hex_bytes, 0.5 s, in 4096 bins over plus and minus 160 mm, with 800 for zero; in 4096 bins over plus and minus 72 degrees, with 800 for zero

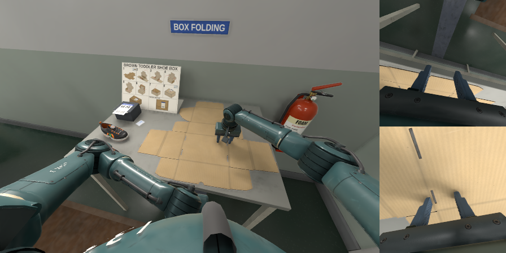R 180 515 475, 2 98 18, -99 0 14, 50. L -1 490 180, 6 91 41, -99 0 15, 50. Base. Head 9 41. Camera 531, 0 66 75, 100 0 0

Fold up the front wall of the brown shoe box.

8FD7E87C88008008008C98008008008008008008B3800800800800800
